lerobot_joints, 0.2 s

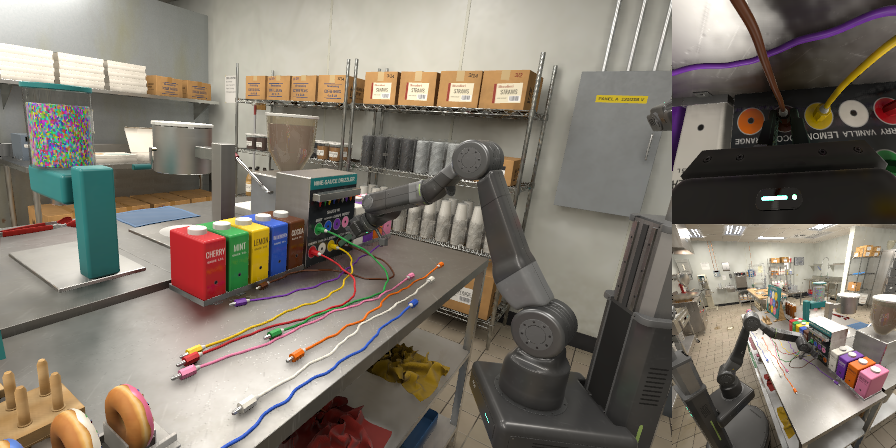R joints 39 39 73 15 25 -20, 575 -473 57, 61 -36 -71, 51 86 0, 16. Torso joints 340. Base. Camera 508 892 471, 7 -97 -25, -99 -9 7
{"j1.pos": 39.3, "j2.pos": 38.5, "j3.pos": 72.6, "j4.pos": 15.0, "j5.pos": 25.0, "j6.pos": -20.0, "grip.pos": 15, "t1.pos": 339.7, "forward.pos": 0.0, "left.pos": 0.0, "turn_left.pos": 0.0}

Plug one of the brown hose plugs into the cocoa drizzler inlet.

{"j1.pos": 39.5, "j2.pos": 38.6, "j3.pos": 72.5, "j4.pos": 15.1, "j5.pos": 25.1, "j6.pos": -20.1, "grip.pos": 25, "t1.pos": 339.7, "forward.pos": -0.1, "left.pos": 0.1, "turn_left.pos": 0.0}
